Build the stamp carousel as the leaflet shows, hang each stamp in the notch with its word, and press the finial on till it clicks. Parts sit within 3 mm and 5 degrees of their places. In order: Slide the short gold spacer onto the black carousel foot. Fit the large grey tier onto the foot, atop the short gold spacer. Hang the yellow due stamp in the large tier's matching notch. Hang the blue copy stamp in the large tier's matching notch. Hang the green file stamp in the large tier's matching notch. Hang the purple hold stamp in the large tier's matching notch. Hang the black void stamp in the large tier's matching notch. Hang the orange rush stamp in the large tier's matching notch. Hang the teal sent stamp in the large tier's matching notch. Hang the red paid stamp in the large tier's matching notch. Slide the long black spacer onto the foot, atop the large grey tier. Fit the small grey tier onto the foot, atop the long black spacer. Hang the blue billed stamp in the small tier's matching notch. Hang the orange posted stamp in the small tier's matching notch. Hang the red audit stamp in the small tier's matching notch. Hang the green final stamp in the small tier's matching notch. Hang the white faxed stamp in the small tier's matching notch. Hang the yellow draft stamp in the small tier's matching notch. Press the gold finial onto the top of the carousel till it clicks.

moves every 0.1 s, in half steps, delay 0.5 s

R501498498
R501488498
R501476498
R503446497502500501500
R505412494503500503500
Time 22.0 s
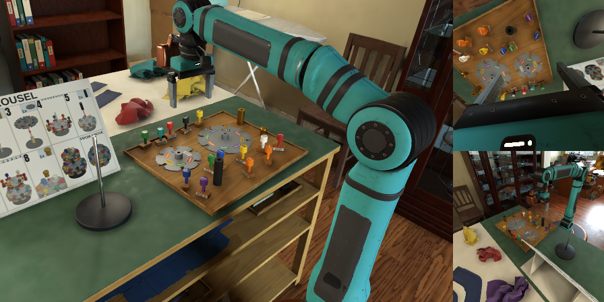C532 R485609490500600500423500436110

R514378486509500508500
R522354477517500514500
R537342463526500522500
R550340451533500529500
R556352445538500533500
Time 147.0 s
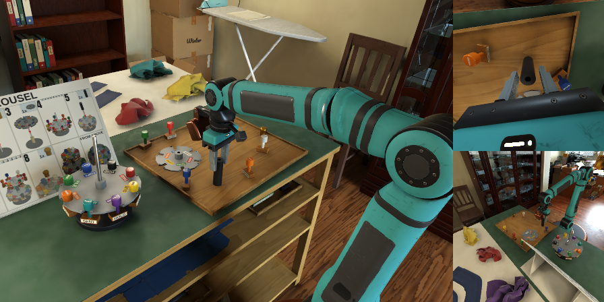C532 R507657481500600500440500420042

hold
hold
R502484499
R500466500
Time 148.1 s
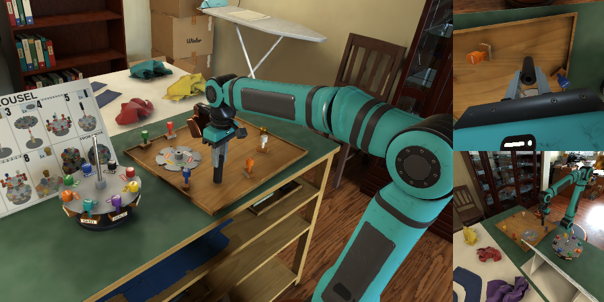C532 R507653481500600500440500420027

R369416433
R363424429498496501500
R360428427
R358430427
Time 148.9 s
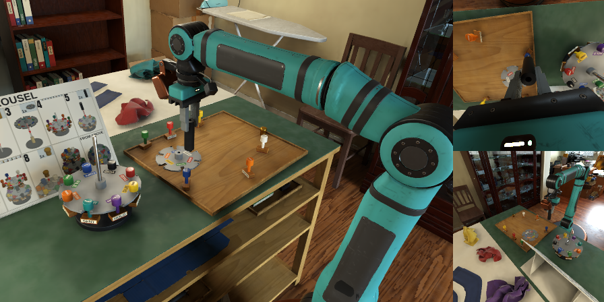C532 R483618469501600501441501419027

R364434432
R380440439
R402452448
R433472466
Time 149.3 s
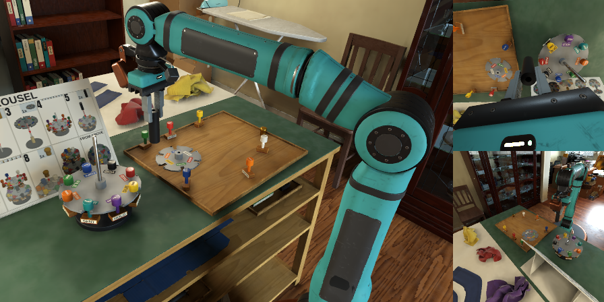C532 R461607458500600500443501418027

R461490478
hold
hold
hold
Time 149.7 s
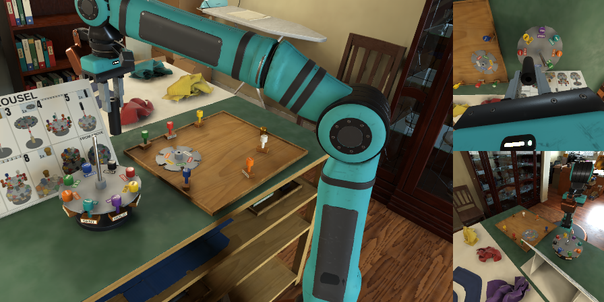C532 R439597448500600500444500417027

hold
hold
hold
hold
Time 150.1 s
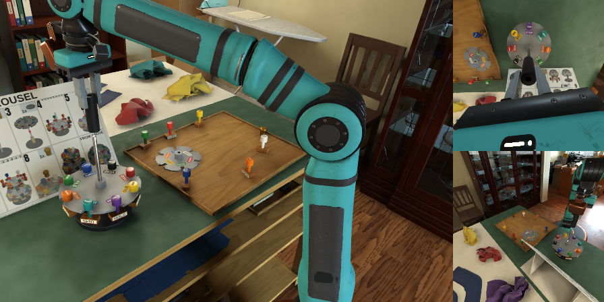C532 R430594443500600500444500417027

R506496501
hold
hold
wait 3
R502506499
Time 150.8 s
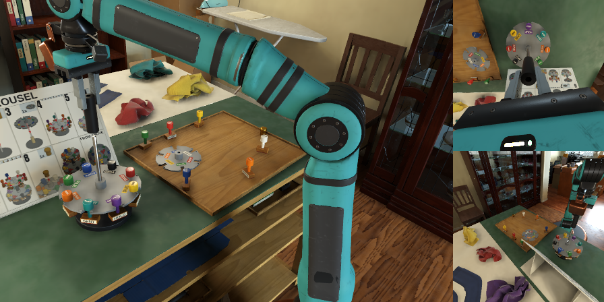C532 R430594443500600500444500417027

R502514499
R502522499
R503522501
R504520499
R504518499
R503512501
hold
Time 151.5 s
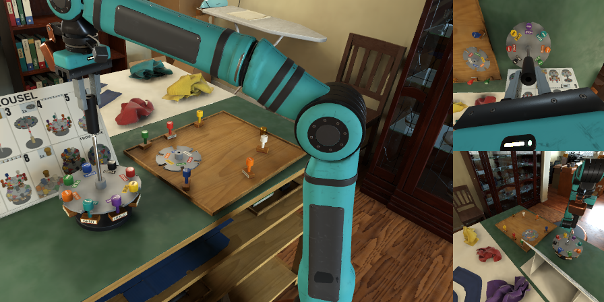C532 R430595443500600500444500417027

hold
hold
hold
R504512499
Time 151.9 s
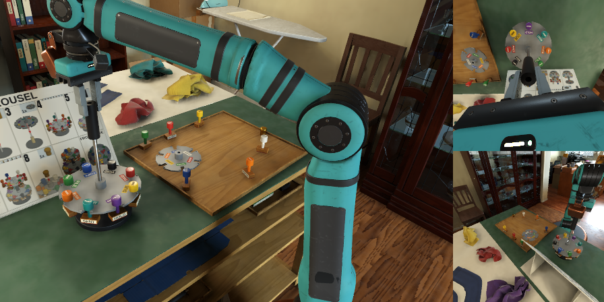C532 R430599443500600500444500417027

R504532499
R504560499
R502584499
R503600501
R503606501
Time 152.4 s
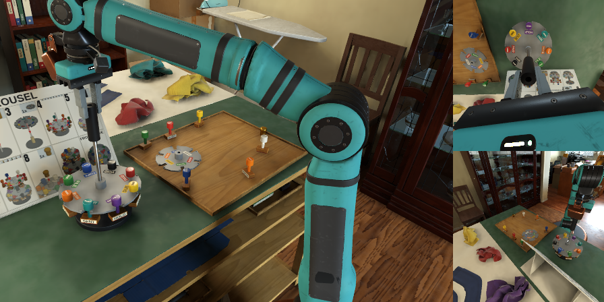C532 R430600443500600499444500417027

R504602499
R504592499
R502572499
R502548499
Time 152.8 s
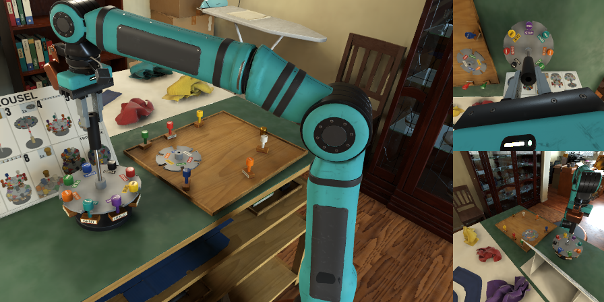C532 R430608443500600500444500417027

R502526499
hold
hold
hold
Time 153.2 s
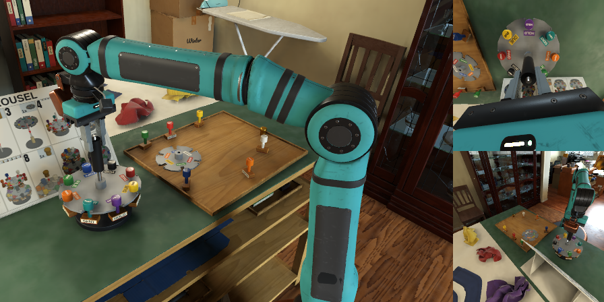C532 R430624443500600499444500417027

R503498501500498500515
hold
hold
hold
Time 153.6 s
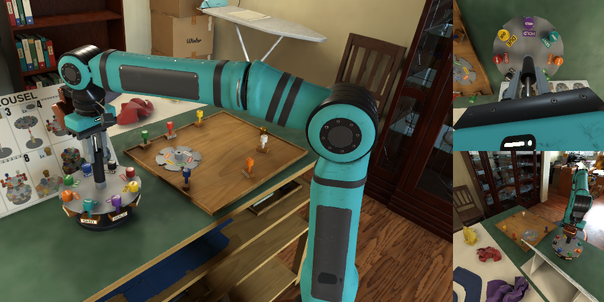C532 R430631443500600500444500417027

hold
hold
R504484499
R504466499501502502500
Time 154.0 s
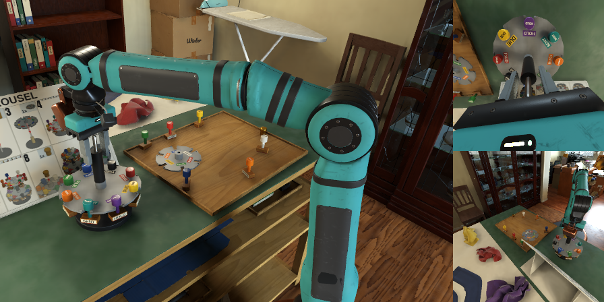C532 R430631443500600500445500417042

R504432499501504502500
R504404502500508500500
R508392509500520500500
R512400518500534500500
R520432528500556500500
R526462536500576500500
R531494542500592500500
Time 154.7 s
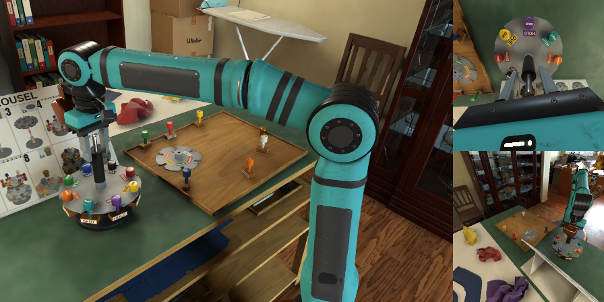C532 R430627443500600500444500417042

R534512549500602500500
R536522551500606500500
R536526550500606500500
R534526551501606498500
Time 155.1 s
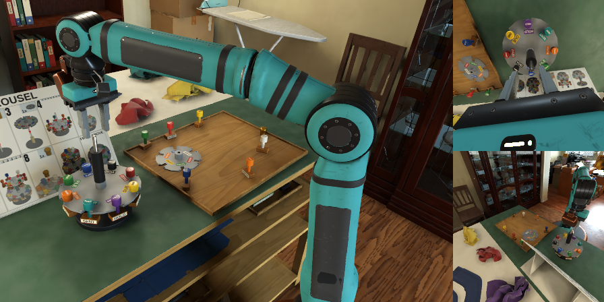C532 R431612445500600500432500427042

R535526550502606498500
R535526550502606498500
R537526550500608500500
R535526550500608500500
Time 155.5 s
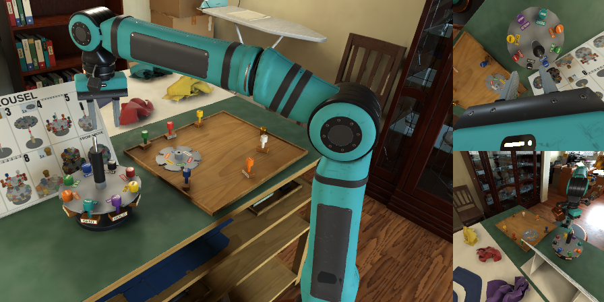C532 R436612453500600500405499470042

R536528550500608500500
R535528551502606499500
R535526552502606499500
R535526551500606500500
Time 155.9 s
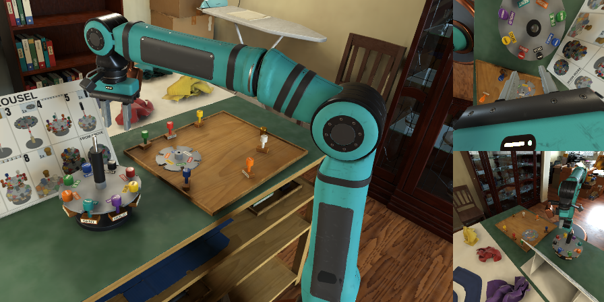C532 R441617460500600500404500527042

R535526550500606500500
R536528551500606500500
R539530554500606500500
R546538568502598500500
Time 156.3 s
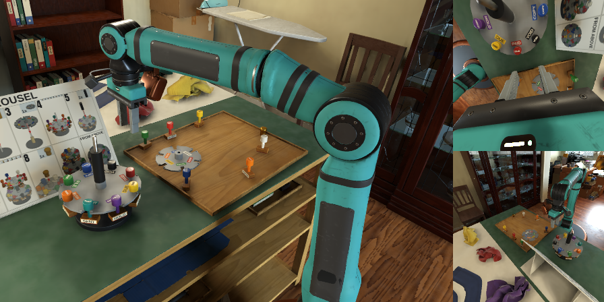C532 R446622468500600500435500576042

R555546583502588500500
R567556603502566500500
R576566616500544500500
R579576622500524500500
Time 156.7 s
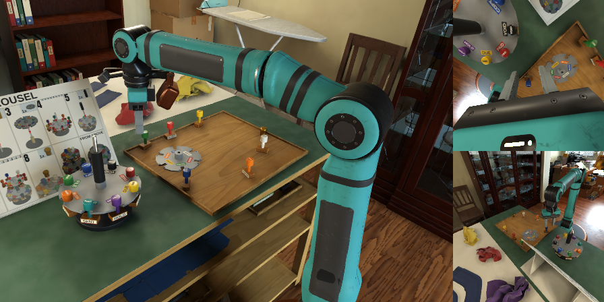C532 R451626477500600500487500599042

R578588618
R565600595
R549608569
R529594539
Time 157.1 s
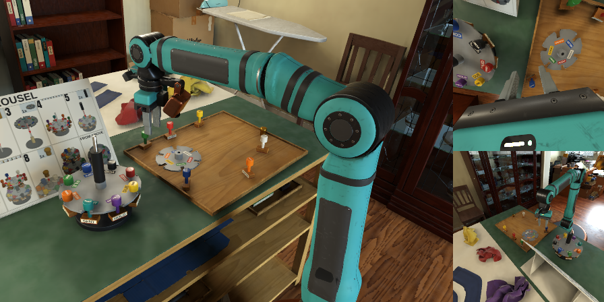C532 R459633489500600500536500593042

R515572519
R506540508
hold
R502504499
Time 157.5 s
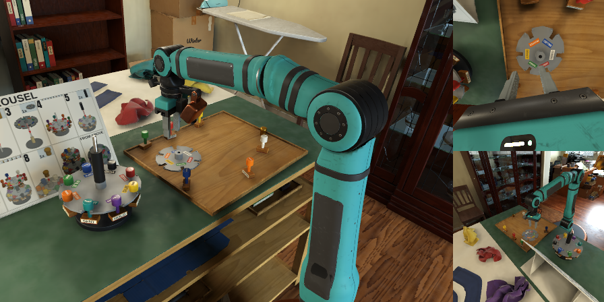C532 R470646507499600499546501589042

hold
hold
hold
hold
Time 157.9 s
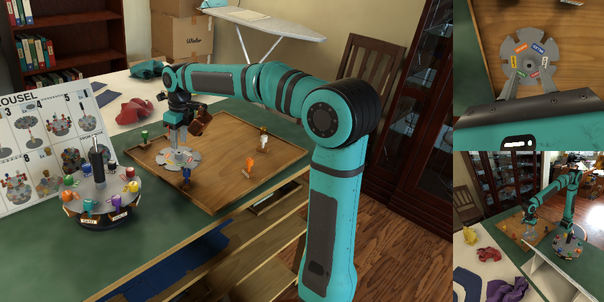C532 R474660512500600500546500589042

R499498498
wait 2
R499508498
R500518500
R500538500
R500550500
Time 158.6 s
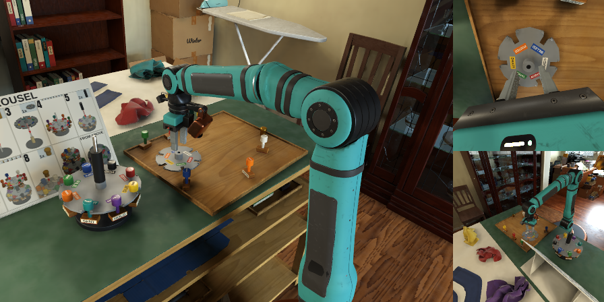C532 R474661512500600500546500589042

R500550500
R500540500
R502526499
R502514499
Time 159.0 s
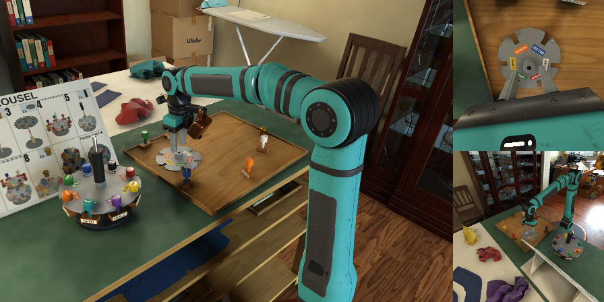C532 R474662512500600500546500589042

R502506499
hold
hold
R501498497500500500460
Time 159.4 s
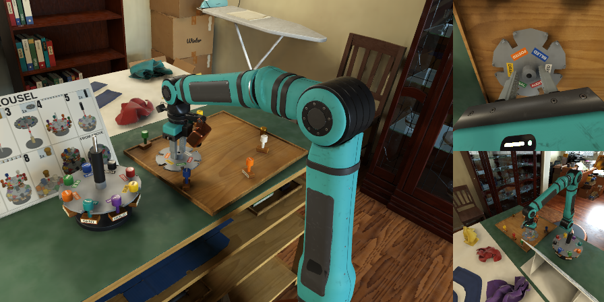C532 R473670513500600500546500589042

R501498497500500500460
R502498499500500500469
hold
hold
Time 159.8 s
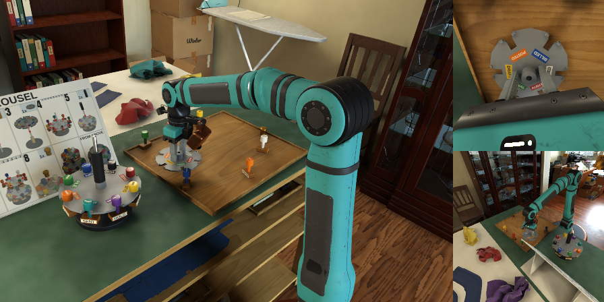C532 R473672513500600500546500589042

hold
R500482500
R499462498
R499424498
R501388497
R500356496500496500500
R498336492500490500500
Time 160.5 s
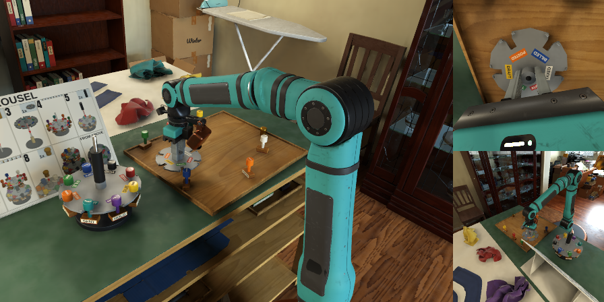C532 R473672513500600500546500589027

R488336477500474500500
R479348461500454500500
R464378442500428500500
R455408427500410500500
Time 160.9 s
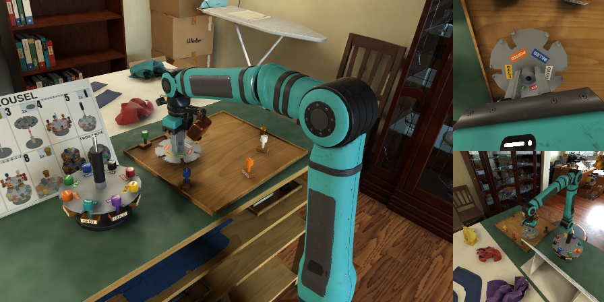C532 R473660513500600500546500589027

R448434417500398500500
R447448411500392500500
R446454410500390500500
R447456411500390502500
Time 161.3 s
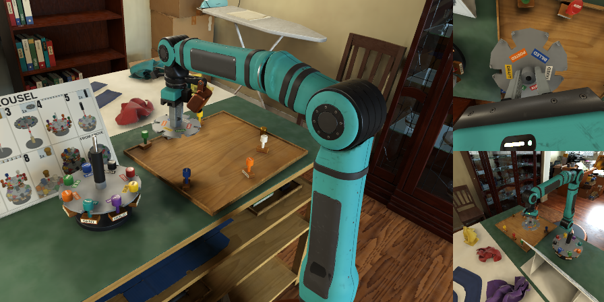C532 R471636509500600500532500595027

R448456411499390502500
R447458412499390502500
R447456411500390500500
R446458411500390500500
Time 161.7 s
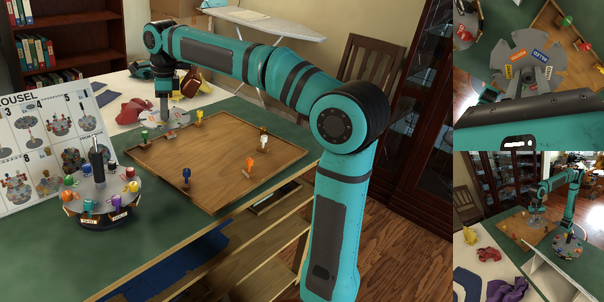C532 R463625497500600500478500597027

R448458411500392500500
R447456411498392501500
R448456411498390501500
R447456411498390500500
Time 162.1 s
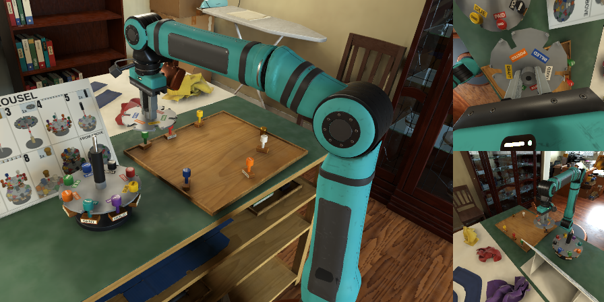C532 R455619483500600500426500568027

R448456412498390500500
R447456411500392500500
R448458414500394502500
R453462419499400502500
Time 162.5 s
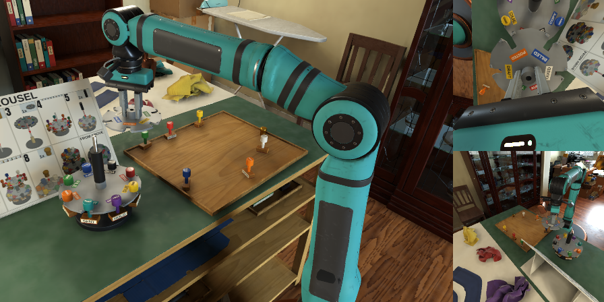C532 R446613469500600501401500515027

R460480433499414502500
R471502449498434499500
R482524467499458499500
R493534482498478501500
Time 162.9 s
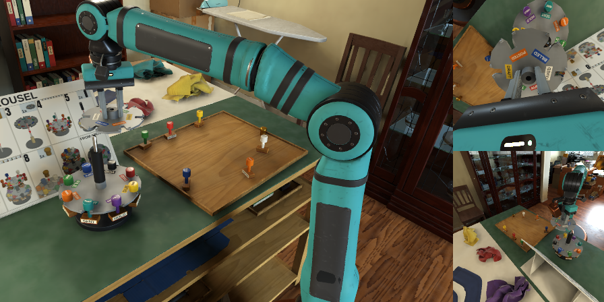C532 R437607455500600500410501456027

R499526491
hold
R504502499500500500500
R503498501
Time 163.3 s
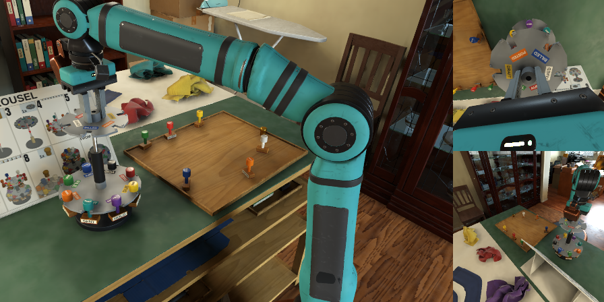C532 R431604445500600500439501421027

hold
hold
hold
hold
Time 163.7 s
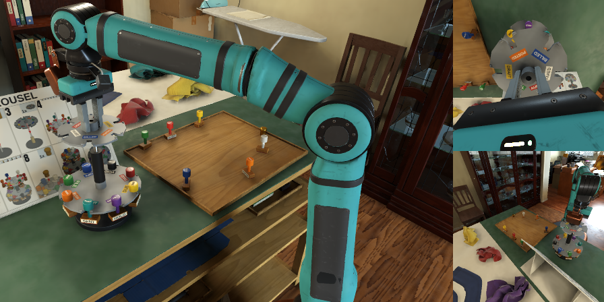C532 R430609443500600500444500417027

R506494501
hold
hold
hold
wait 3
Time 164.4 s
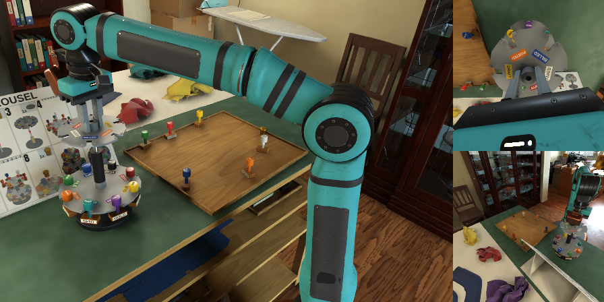C532 R430609443500600500444500417027

hold
R504504499500498500500
R504514499500496500500
R504520499
R504522499
R502520499
R502516499
R502510499
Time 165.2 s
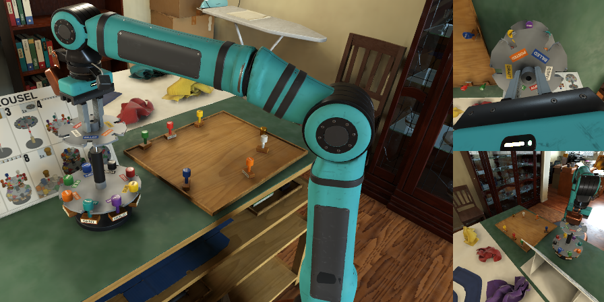C532 R430609443500600500444500417027

hold
hold
hold
R503496501
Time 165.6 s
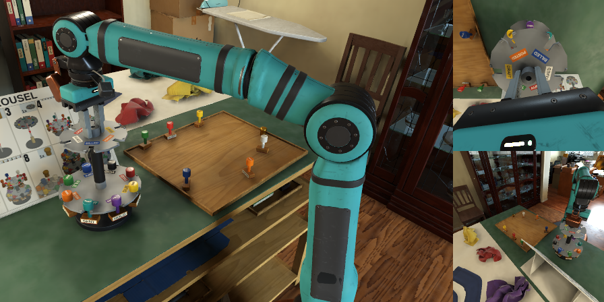C532 R430613443500600500445500416027

hold
R503502501
R503512501
R503524501
R503536501
R503538501
R503534501
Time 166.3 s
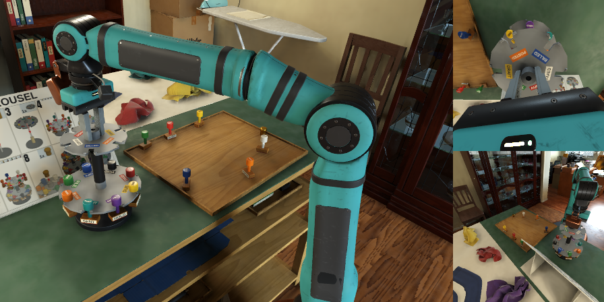C532 R430615443500600500445500416027

R503520501
hold
hold
hold
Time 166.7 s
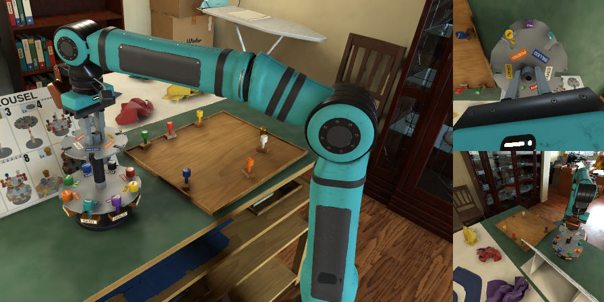C532 R430618443500600500445500416027

R503498501500500500516
hold
hold
hold
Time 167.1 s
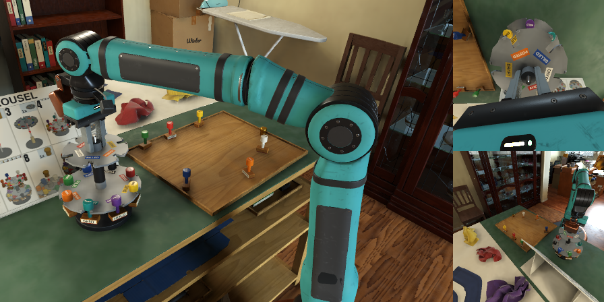C532 R430623443500600500445500416026

R503498498
hold
hold
hold
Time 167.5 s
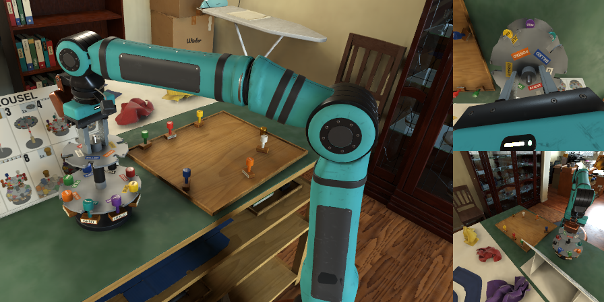C532 R430623443500600500445500416042

R503484501
R504466502
R510440505
R521424510
R543434522
R566464536
R593506551500506500500
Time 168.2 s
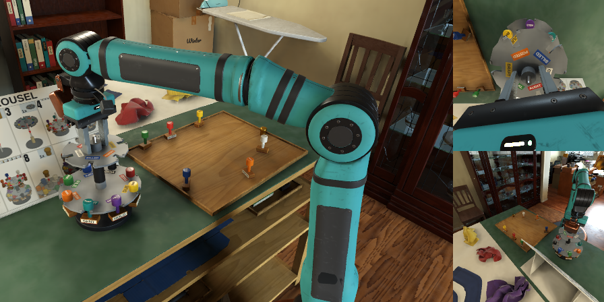C532 R430623443500600500445500416042

R616538565500516500500
R629560573500532500500
R635568577501550502500
R638572577500568500500
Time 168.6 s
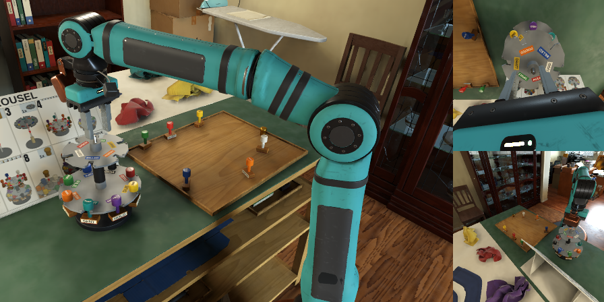C532 R434613445500600500445500416042

R639574578502584499500
R636580575501594499500
R627588572501594498500
R603602557503580499500
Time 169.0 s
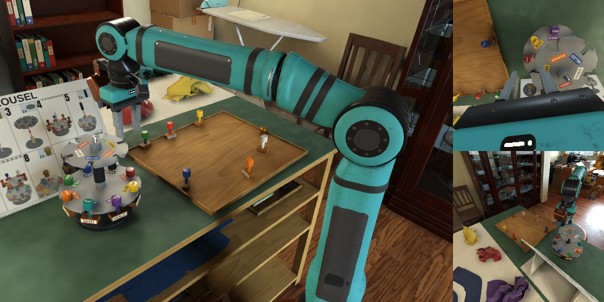C532 R451618455500600499438499422042

R576610542503558499500
R545596525502536499500
R524572513
R512542504
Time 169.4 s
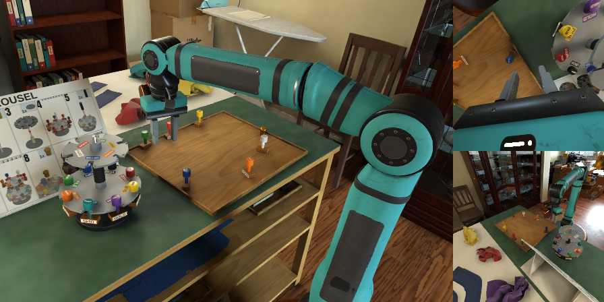C532 R472630467500600499410499456042

hold
R502506498
hold
hold
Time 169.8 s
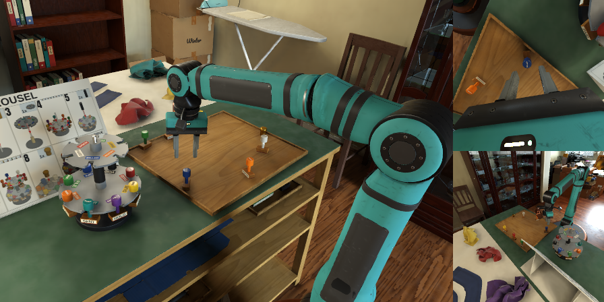C532 R483646474500600499401499486042

hold
hold
R500498498
hold
